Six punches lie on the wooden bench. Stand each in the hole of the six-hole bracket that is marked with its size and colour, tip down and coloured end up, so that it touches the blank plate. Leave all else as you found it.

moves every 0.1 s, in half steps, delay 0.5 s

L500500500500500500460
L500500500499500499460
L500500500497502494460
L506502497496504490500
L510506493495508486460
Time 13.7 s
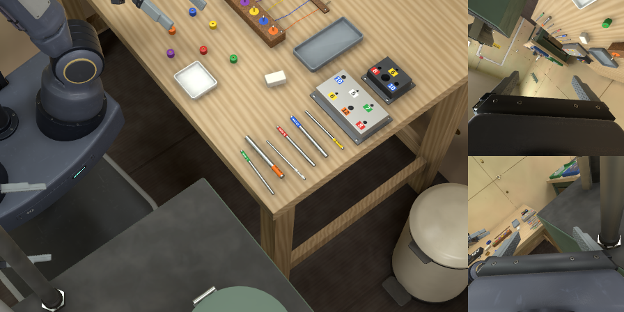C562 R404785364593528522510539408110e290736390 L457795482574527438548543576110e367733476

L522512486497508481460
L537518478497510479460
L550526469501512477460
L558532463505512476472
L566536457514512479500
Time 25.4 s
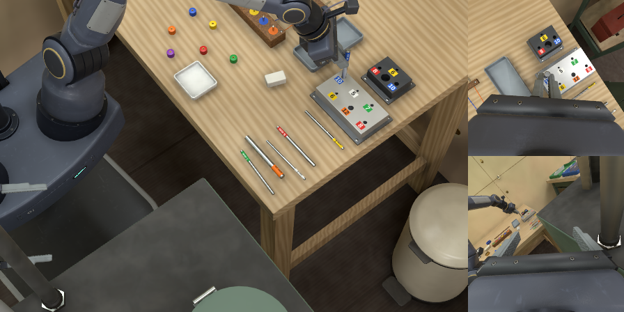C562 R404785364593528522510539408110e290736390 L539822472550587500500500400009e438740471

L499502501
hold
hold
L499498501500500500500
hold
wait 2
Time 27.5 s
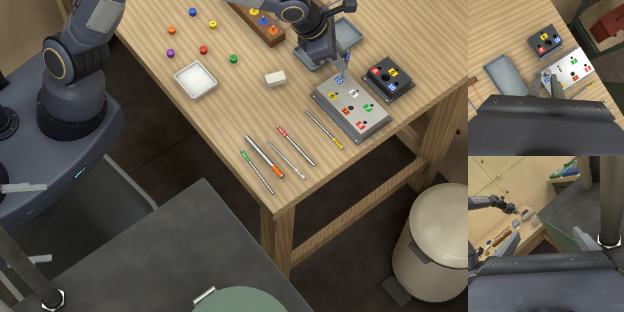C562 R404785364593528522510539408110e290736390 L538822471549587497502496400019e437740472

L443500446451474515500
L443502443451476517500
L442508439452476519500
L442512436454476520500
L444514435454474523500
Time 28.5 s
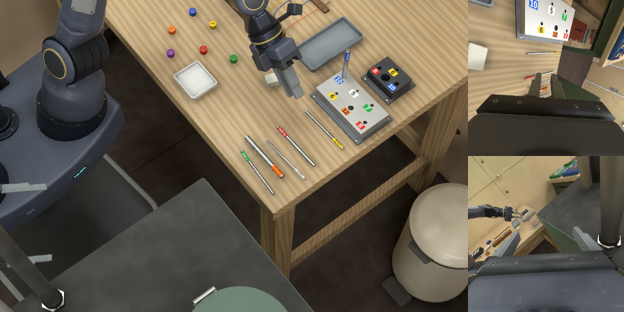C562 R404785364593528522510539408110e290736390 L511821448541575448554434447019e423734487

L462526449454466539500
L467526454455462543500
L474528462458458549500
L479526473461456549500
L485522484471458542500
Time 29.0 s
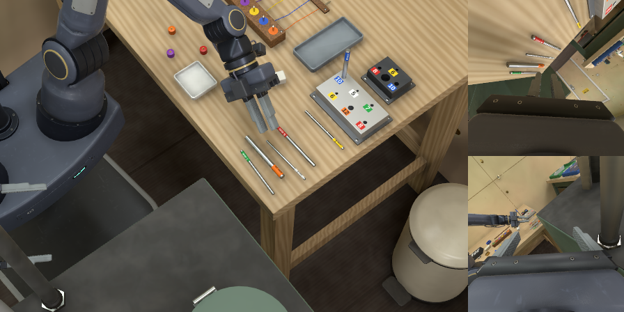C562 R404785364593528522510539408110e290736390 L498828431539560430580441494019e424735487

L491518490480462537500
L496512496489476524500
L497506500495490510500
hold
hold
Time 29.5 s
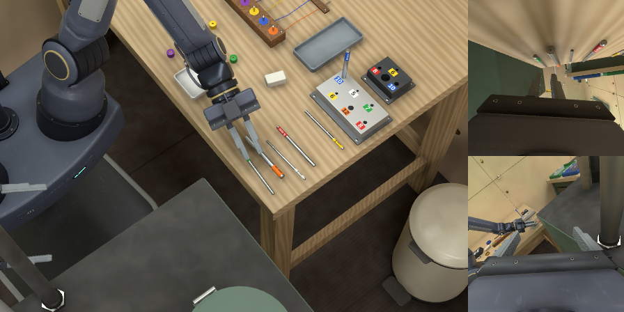C562 R404785364593528522510539408110e290736390 L491835421544549425589484542019e431737481

hold
L500504500
L500508500
L500510500
L499508501
L499508501
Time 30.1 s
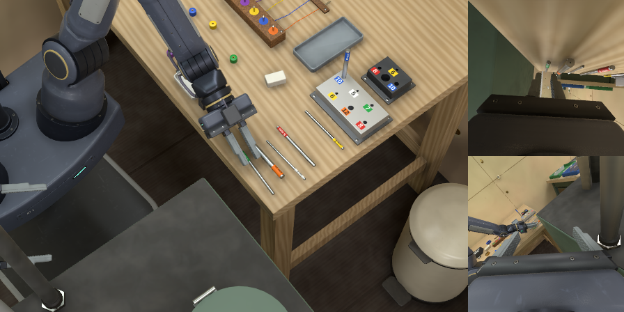C562 R404785364593528522510539408110e290736390 L490838420548550428583500555019e433738479

L499510501
L499508501
L499504501500500500495
L499502501
L499502501
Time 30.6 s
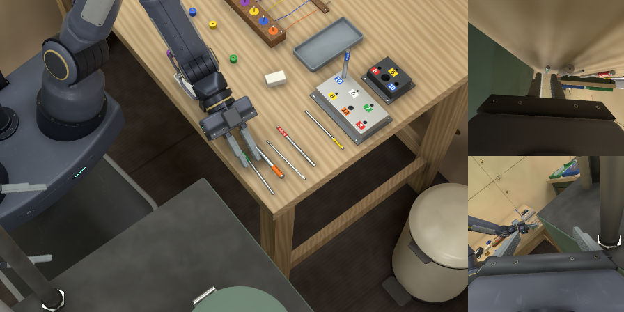C562 R404785364593528522510539408110e290736390 L490840420548550428583500555019e435738478

hold
hold
hold
L497500500500500500486
hold
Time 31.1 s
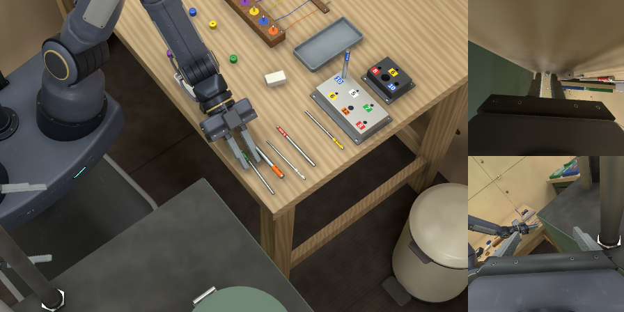C562 R404785364593528522510539408110e290736390 L490842420548550428583500555014e437739476

hold
hold
hold
hold
L500496500
L500490500502504496500
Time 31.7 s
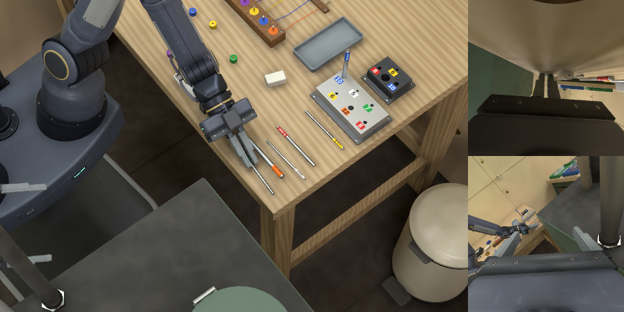C562 R404785364593528522510539408110e290736390 L490842420548550428583500555006e437740476

L503478503507516483500
L508468506513528472500
L519458512520540460500
L529456517529546452500
L541454522537546448500
L551454527539542448500
L559454533543540453500
L566458537545536457500
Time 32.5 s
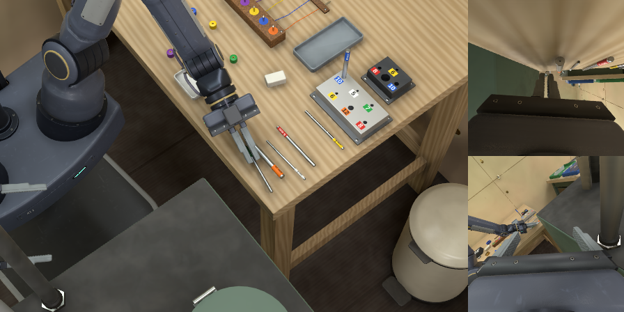C562 R404785364593528522510539408110e290736390 L491837421544549425589484542006e435738479

L573460539547532460500
L576462539547530463500e508500479
L579464542547528466500e516504470
L580466544547528468500
L580472546548528473500
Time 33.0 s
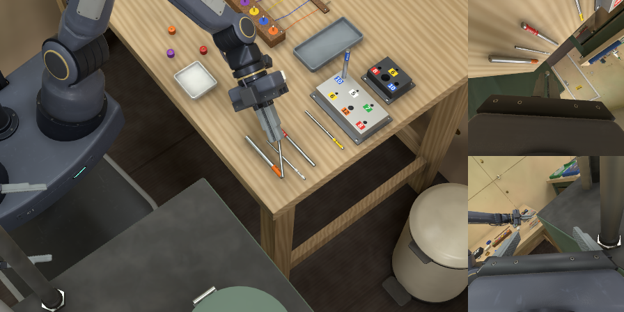C562 R404785364593528522510539408110e290736390 L505825427537557427578438491006e429736483

L578474545549528474500
L576478542549528474500
L570482539548526478500
L563488537548526481500
L555494534549528483500
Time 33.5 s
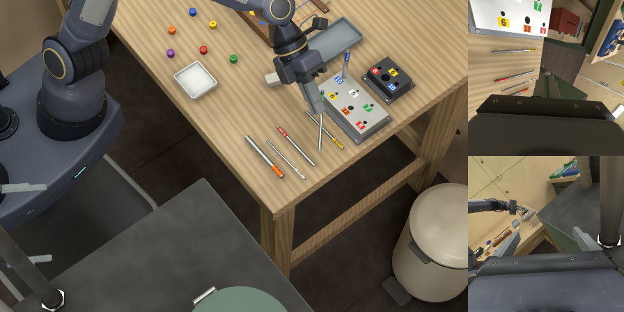C562 R404785364593528522510539408110e290736390 L526816438540573445547432444006e432737477

L545500529550530484500
L534504523549530485500
L522508515543528488500
L511508509536522492500
L503506506523514495500
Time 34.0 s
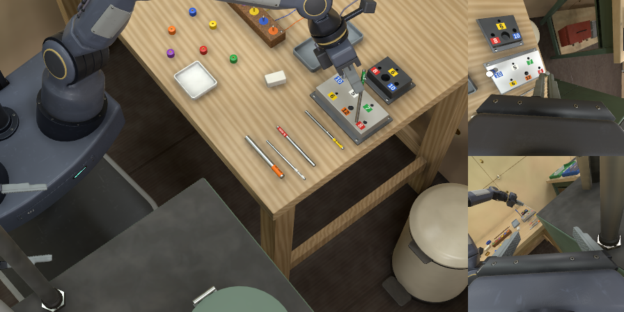C562 R404785364593528522510539408110e290736390 L546812449545584470516460410006e442743468

L500504503511506498500
hold
hold
hold
L497502500
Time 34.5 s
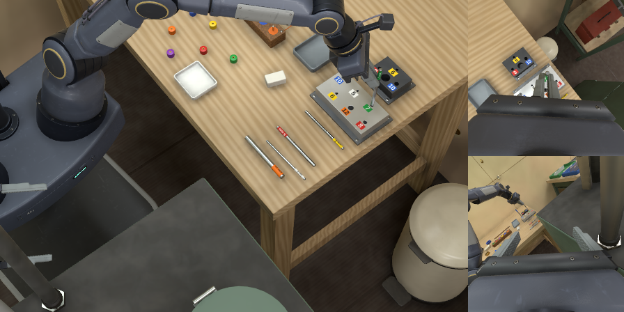C562 R404785364593528522510539408110e290737390 L553814453549587492490497401006e447747460

L497508500
L497508500
L499506501
L499502501
L497502500
L497502500
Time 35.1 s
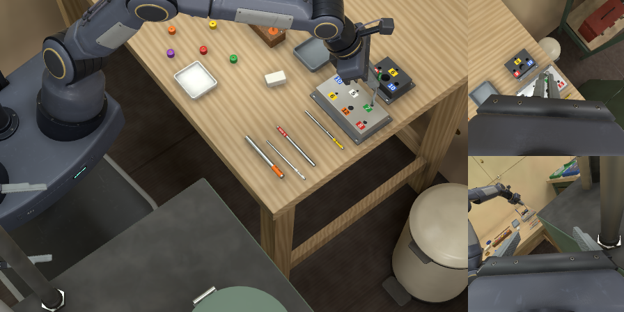C562 R404785364593528522510539408110e290737390 L553815453549587494488500401006e447748459

hold
hold
hold
L497504500
L497510500
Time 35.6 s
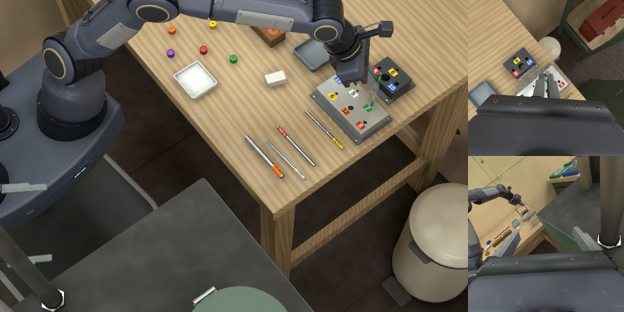C562 R404785364593528522510539408110e290737390 L553817454549587494488500401006e448748459

L499514501
L499514501
L499514501
L497512500
L497510500
L499506501
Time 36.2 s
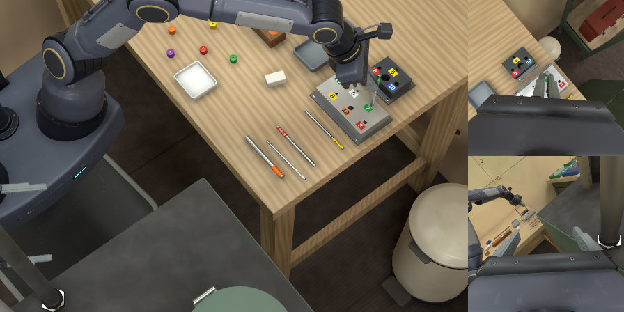C562 R404785364593528522510539408110e290737390 L553818453550587494488500401006e448748459

L499502501
hold
hold
L499502501500500500511
hold
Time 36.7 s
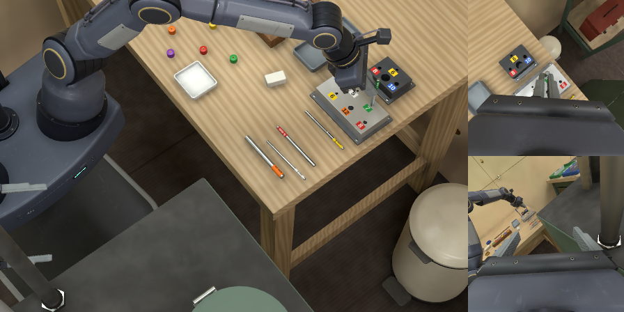C562 R404785364593528522510539408110e290737390 L553822453550587494488500401006e449749459

hold
hold
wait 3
L497498500
hold
hold
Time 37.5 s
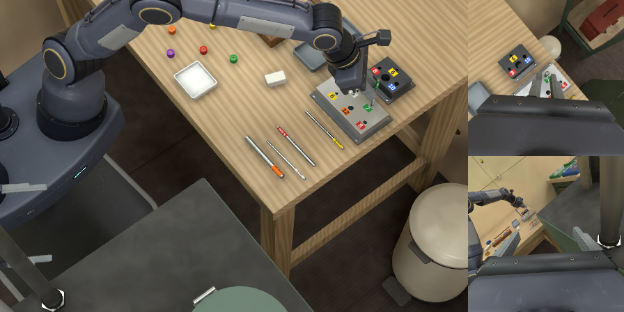C562 R404785364593529522510539409110e290737390 L553823453549587494488500401017e449749459

hold
L493494501501502501500
L486490499501504504500
L473484497506508513500
L459482491512514522500
L447484480514520528500
L436490471515522532500
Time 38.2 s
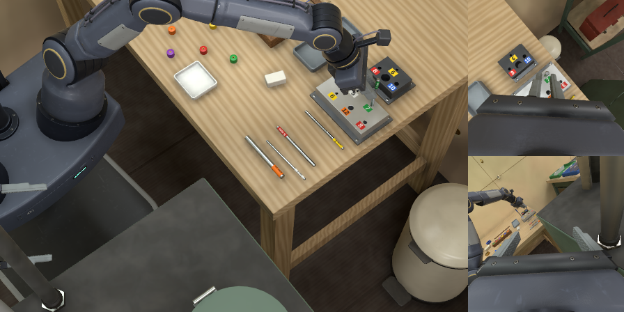C562 R404785364593528522510539408110e290737390 L553823453549587494488500401017e449749459

L433498461517524533500e497506470
L429506451518524535500
L428516444518524535500
L431522444517522533500
L432528443517522533500
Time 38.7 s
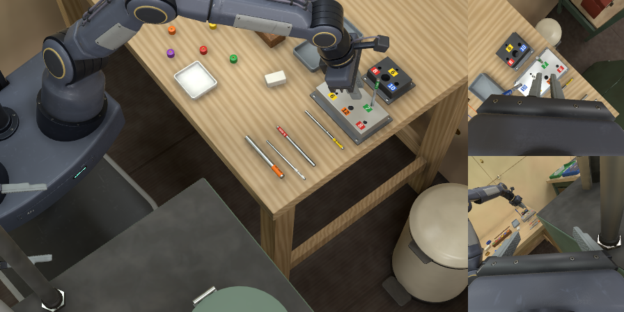C562 R404785364593528522510539408110e290737390 L543819451533594497476506403017e447748458

L436532444517522533500
L440536446518524535500
L450538451518524535500
L459540461517522533500
L466540469517522533500
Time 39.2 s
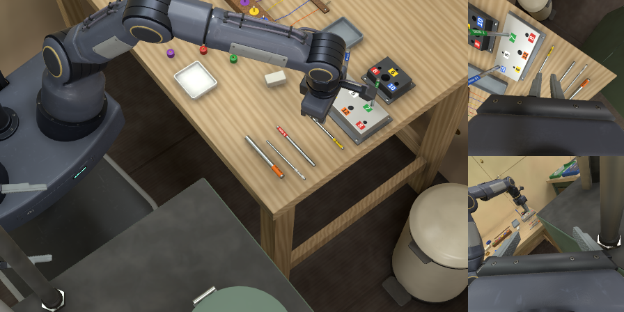C562 R404785364593528522510539408110e290737390 L525823437504600509453510412017e447750449

L478532479513520529500
L486526488512516525500
L493518495508510515500
L497512500504506507500
hold
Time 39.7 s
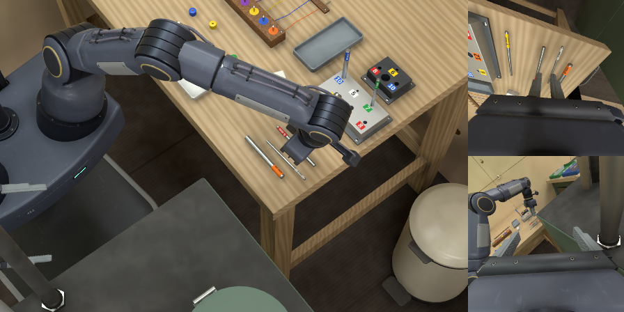C562 R404785364593528522510539408110e290737390 L512833424477593527433505426017e452762437

hold
hold
L497502500
L497508500
L497514500
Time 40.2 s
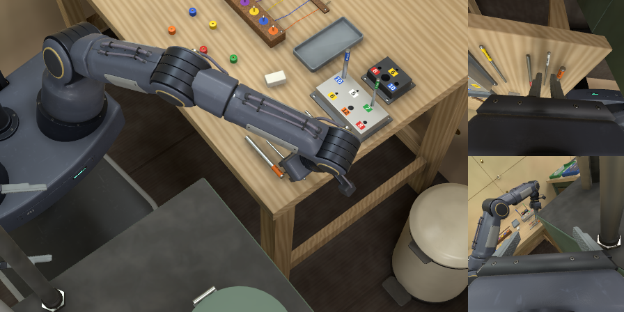C562 R404785364593528522510539408110e290737390 L509839422467586538425500434017e458774431

L499516501
L499512501
L499506501500500500495
hold
L499500501
hold
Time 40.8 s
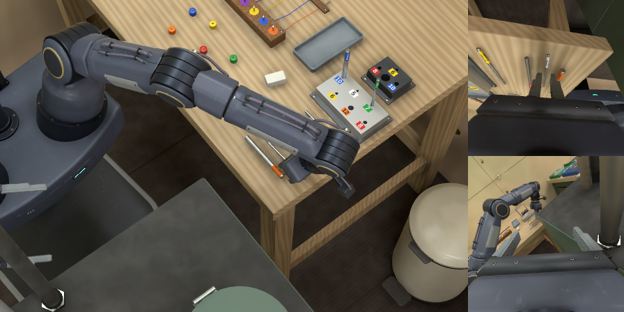C562 R404785364593528522510539408110e290737390 L509841422467587538425500434017e458775431

L497500500500500500488
hold
hold
hold
hold
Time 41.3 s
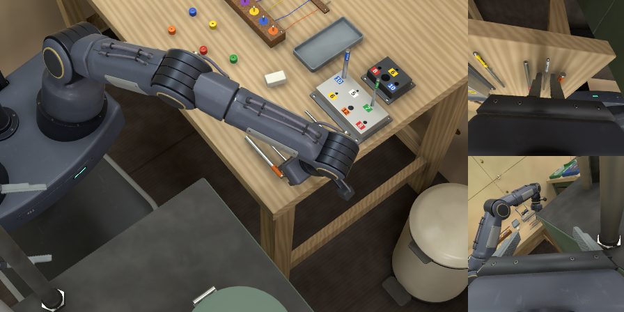C562 R404785364593528522510539408110e290737390 L509843422467586538425500434012e459776431

L499496501
L500490503502498496500
L503478506504492486500
L504468510507488475500
L509460516512482465500
L514456522513480458500
L524456530511478455500e454454493
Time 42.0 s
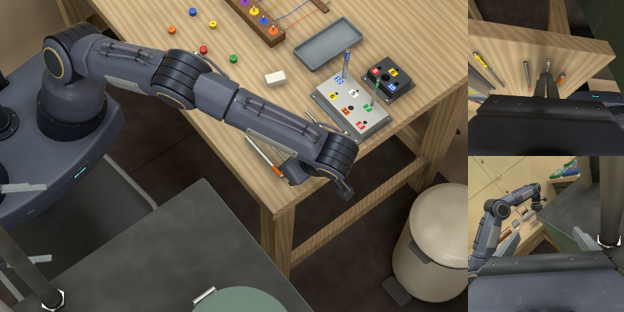C562 R404785364593528522510539408110e290737390 L509843422467586538425500434004e459776431

L529454538509476454500
L533454543507476454500
L537456547505478452500
L541458549502478452500
L544460552500478452500
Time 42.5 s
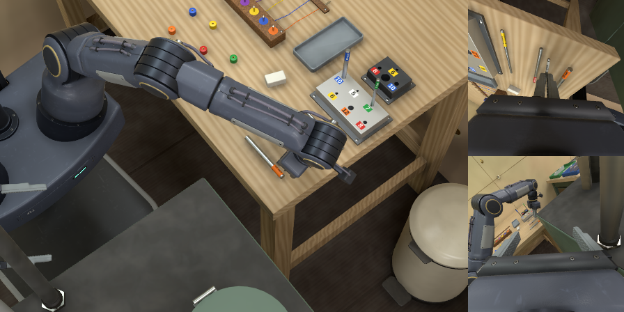C562 R404785364593528522510539408110e290737390 L512835425484590541437523426004e451765430

L545464553498480453500
L545466556495480453500
L547470555492480453500
L545474553490480453500
L541478549488482454500
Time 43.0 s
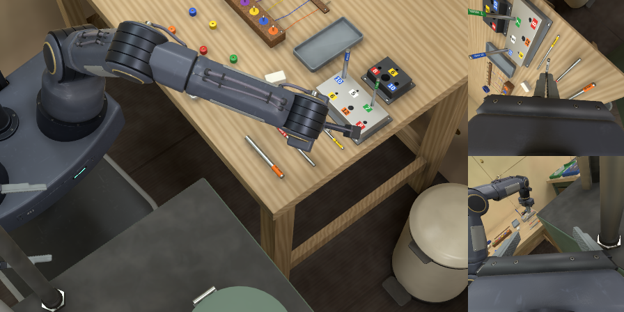C562 R404785364593528522510539408110e290737390 L521823436513588546470547417004e440754432

L540482545487484453500
L538490542484486452500
L532496536483486454500
L527502530480486454500
L522506521478488455500
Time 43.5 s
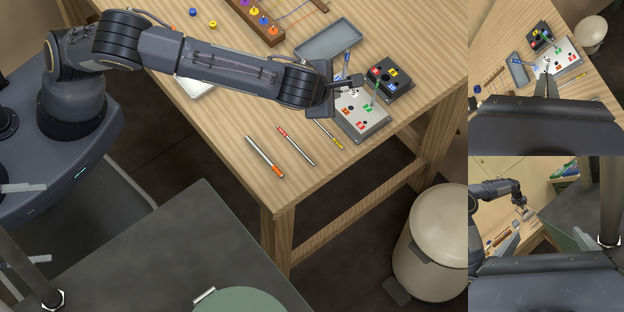C562 R404785364593528522510539408110e290737390 L534815450541579546508547412004e435749434

L515508513479492459500
L507510507483494467500
L503508506488496478500
L501506501
hold
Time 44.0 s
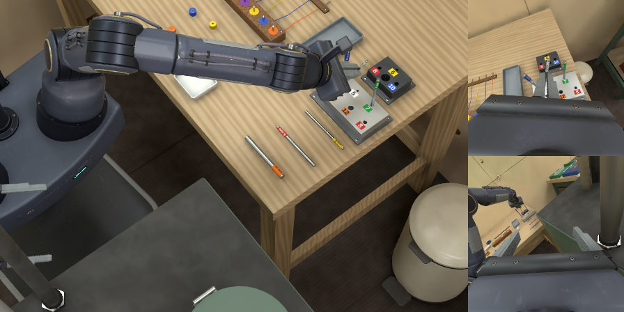C562 R404785364593528522510539408110e290737390 L544813460565563542537522410004e432750430

L499500501
hold
hold
hold
L499504501
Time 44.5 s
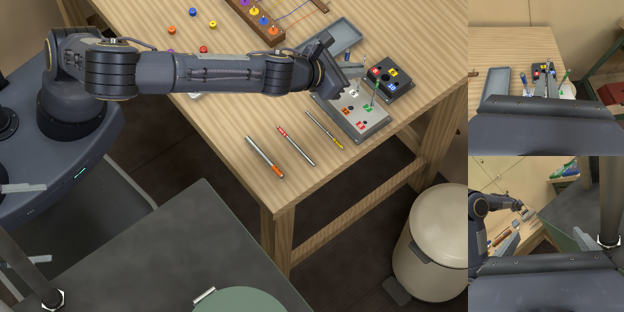C562 R404785364593528522510539408110e290737390 L547816462577550538544500410004e431756422

L499508501
L499510501
L499506501
L499504501
L499502501
L499502501
L499502501
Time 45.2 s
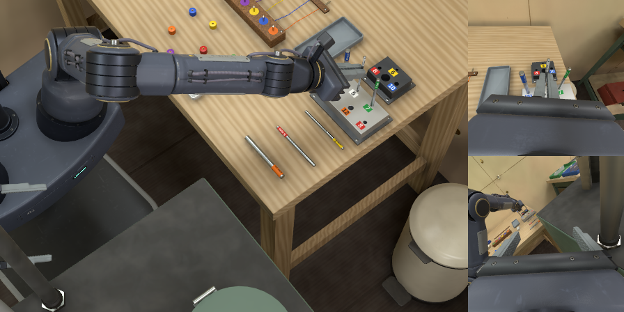C562 R404785364593528522510539408110e290737390 L547817462577550538544500410004e432757421

L499502501
hold
hold
L499504501
L499510501
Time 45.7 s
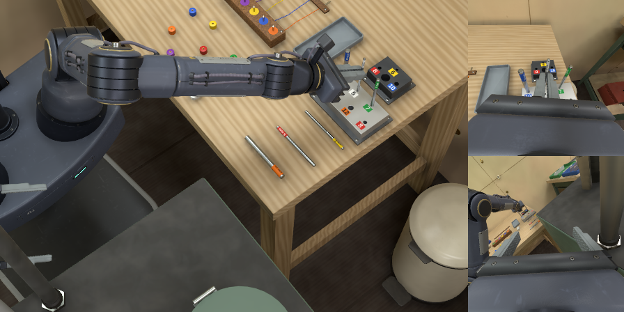C562 R404785364593528522510539408110e290737390 L547818462577550539544500410004e432757421

L499514501
L499516501
L499516501
L499516501
L500510500
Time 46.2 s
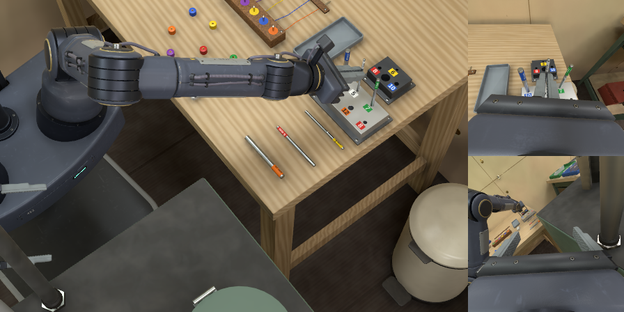C562 R404785364593528522510539408110e290737390 L547819462577550538544500410004e432758420

L500508500
hold
hold
hold
L499500501500500500500
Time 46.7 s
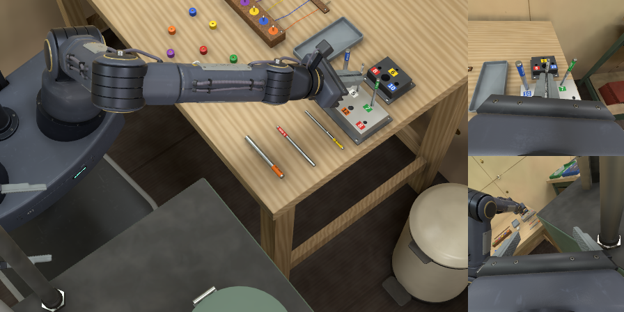C562 R404785364593528522510539408110e290737390 L547823462577550538544500410004e434760419

hold
hold
hold
L499498501
hold
hold
hold
L499498501500500500514
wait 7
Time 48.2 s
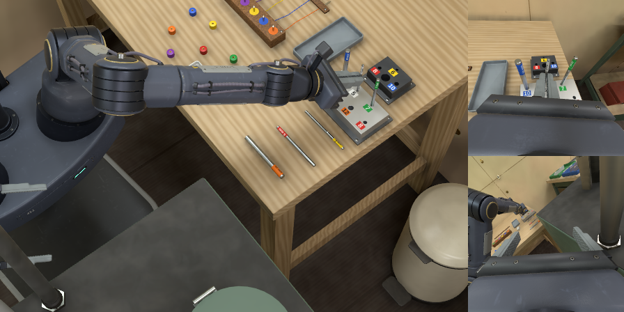C562 R404785364593528522510539408110e290737390 L547824462577550539545500411004e434761418

L496498498499500501500
L490496495500502506500
L483490491499504517500
L478486488499506528500
L474484483500510535500
L473488479499514541500
L473492476501516543500
